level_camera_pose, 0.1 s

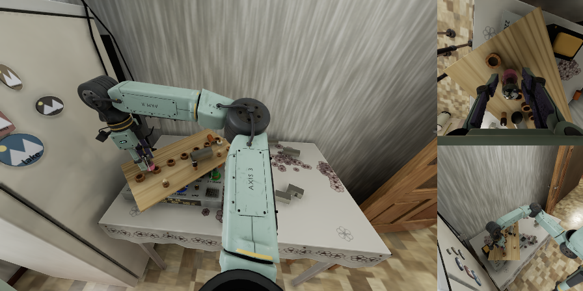R -266 364 380, 10 99 5, -18 -4 98, 46. Base. Head 20 38. Camera 564, 0 62 79, 100 0 0
R434591345510599505482496598046 B500500500 E500500

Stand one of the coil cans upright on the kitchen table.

R434586345510599506483496598046
